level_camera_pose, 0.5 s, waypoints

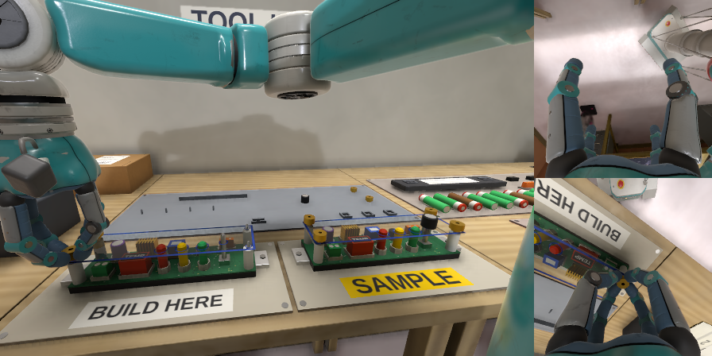R -219 150 216, -1 100 0, -100 -1 10, 10, tips 0 -11 123, 12 0 122, 0 12 122, -12 0 122. L -446 -90 -215, 0 100 0, 70 0 72, 126, tips 0 73 123, 73 0 123, 0 -73 123, -73 0 123. Base. Head -46 17. Camera 1058, 0 29 96, 100 0 0
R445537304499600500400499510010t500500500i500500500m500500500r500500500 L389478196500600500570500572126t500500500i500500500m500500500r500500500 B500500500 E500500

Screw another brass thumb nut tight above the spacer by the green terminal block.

R445537304500600500472499596000t500515491i480499488m500479487r520499487
